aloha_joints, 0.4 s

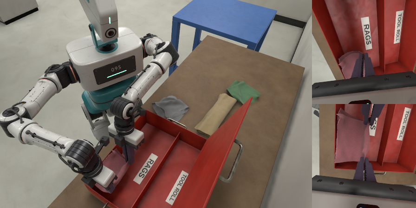R joints 107 39 -95 72 104 -91 -83, 575 -239 119, 10 12 -99, 89 44 14, 4. L joints 119 -12 -110 59 119 -74 1, 515 -127 119, 20 -9 -97, 89 44 14, 6. Torso joints 286. Base. Camera 888 -237 904, -55 34 -76, 52 86 1
[2.074, -0.208, -1.927, 1.032, 2.081, -1.299, 0.018, 0.05, 1.866, 0.672, -1.662, 1.262, 1.808, -1.583, -1.442, 0.03, 0.286, 0.000, 0.000, 0.000]

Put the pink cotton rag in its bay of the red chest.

[1.972, -0.197, -1.992, 0.998, 2.057, -1.224, -0.031, 0.04, 1.769, 0.588, -1.679, 1.164, 1.757, -1.507, -1.469, 0.05, 0.286, 0.000, 0.000, 0.000]
